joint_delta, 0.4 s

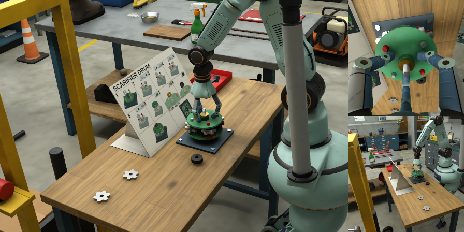R joints -1 9 130 -1 34 -140, 339 8 106, -1 0 -100, -79 62 0, 51, tips 0 -34 147, 29 17 147, -29 17 147. Torso joints 278. Base. Camera -364 1314 975, 47 -73 -50, -86 -51 -7

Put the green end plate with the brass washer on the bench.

R500500500500500500473t500513499i487493498m513493498
